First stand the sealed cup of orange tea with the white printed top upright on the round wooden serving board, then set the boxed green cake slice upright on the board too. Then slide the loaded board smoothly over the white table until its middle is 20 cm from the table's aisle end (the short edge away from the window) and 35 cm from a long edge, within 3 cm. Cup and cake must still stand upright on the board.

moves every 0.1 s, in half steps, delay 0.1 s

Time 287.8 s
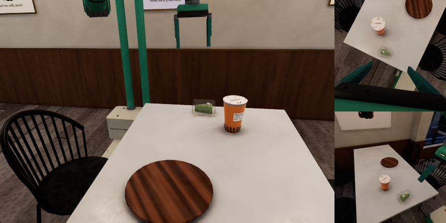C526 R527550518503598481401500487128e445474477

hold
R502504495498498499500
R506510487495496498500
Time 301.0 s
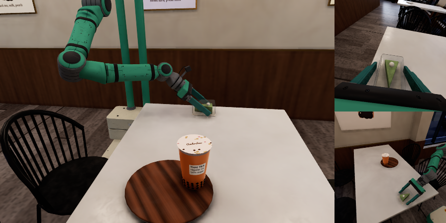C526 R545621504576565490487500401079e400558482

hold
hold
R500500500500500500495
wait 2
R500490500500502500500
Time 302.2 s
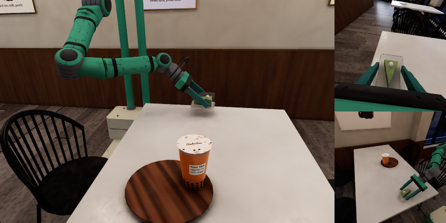C526 R542609498574565482477500403080e396555480

R442494414500520500500e438490507
R439498408500520500500e437492508
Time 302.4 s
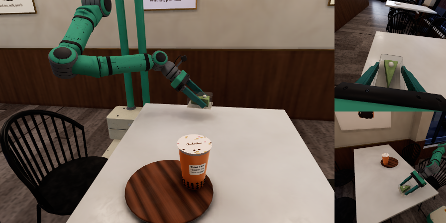C526 R536607489573565477470500405080e389553481

R439500408500520500500e440492510
R438500406500522500500e445490510
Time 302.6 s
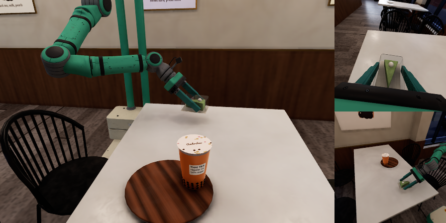C526 R529607479571564472463500407080e382552482

R438500406500522500500e448490512
R437500407500520500500e453490511
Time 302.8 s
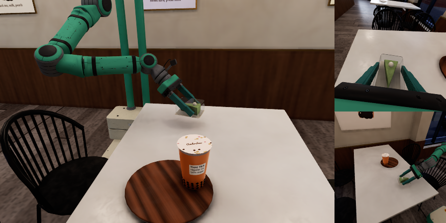C526 R523608468569564466455500410080e376551483

R437498407497520501500e457490511
R437498407497522501500e462490511
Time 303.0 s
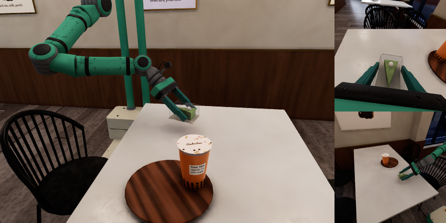C526 R516608458566564461449500414080e371550484

R437500407500522500500e466490511
R439500408500520500500e469492510
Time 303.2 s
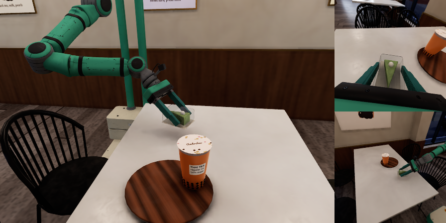C526 R509608447562564455442500419080e367549485

R437498407500520500500e473492510
R436498409500522500500e477492507
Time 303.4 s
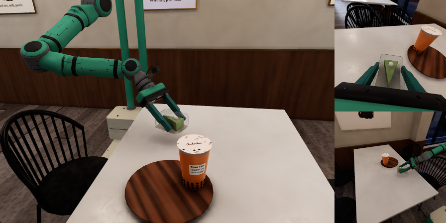C526 R502608437559564451436500423080e364548486

R436498409500522500500e482492505
R436500409499520502500e485492504
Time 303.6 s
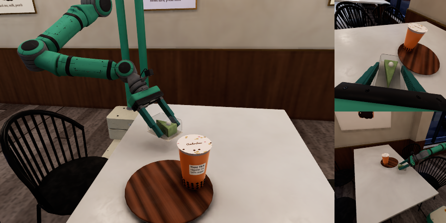C526 R495608427555564446430501429080e362547487

R437500407499520502500e488490501
R446500407498518499500e500490496
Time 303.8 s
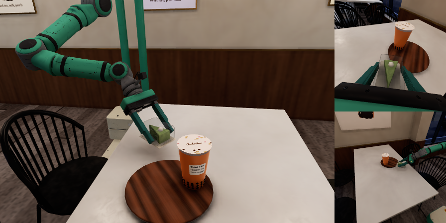C526 R488608416550565442425500434080e361545487

R458500408498516499500e509488489
R477502410500510500500
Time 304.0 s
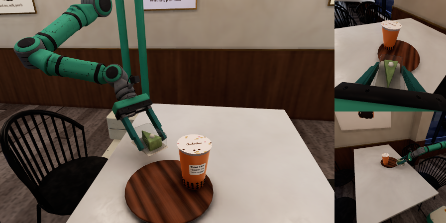C526 R482608406546564439420500440080e362544486

R494504412
R510504415
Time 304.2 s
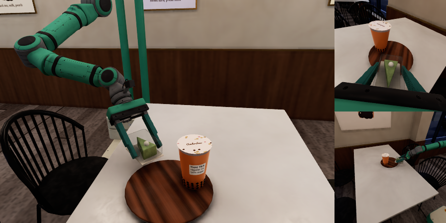C526 R481608396545564438419500442080e366542483

R524504419e560476464
R530506426e566476466
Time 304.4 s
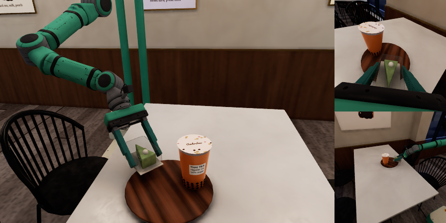C526 R482609386545565438419500442080e373539479

R528504434e563482472
R521502455e546490481
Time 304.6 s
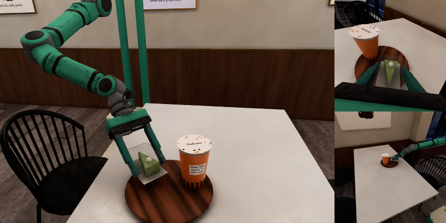C526 R486610378545565438419500442080e380537476

R512500475e527494490
R505500489
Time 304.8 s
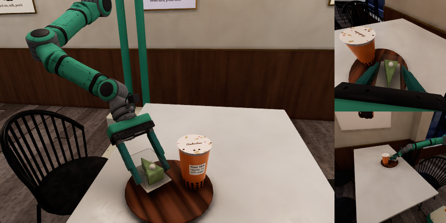C526 R488610374545564438419500442080e383536474

R504500495
hold
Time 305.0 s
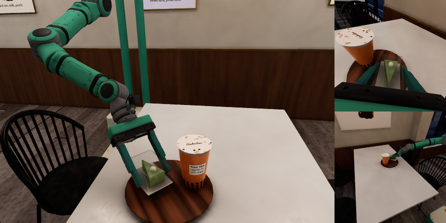C526 R488610373545564438419500442080e384536474

hold
hold
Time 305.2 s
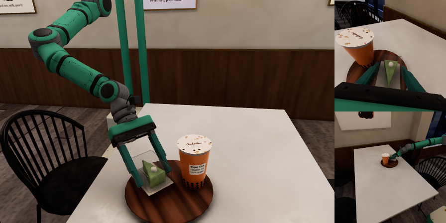C526 R488610372545564438419500442080e384536474

R500508500
R500516500
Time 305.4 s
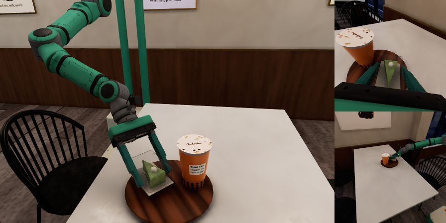C526 R488611372545564438419500442080e384536474

R500524500
R501528498
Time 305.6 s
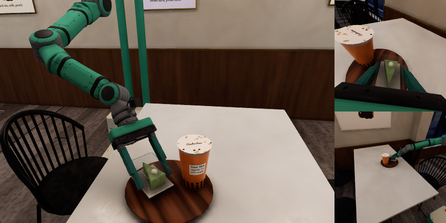C526 R488614372545564438419500442080e385538475

R501524498
R500518500500500500520
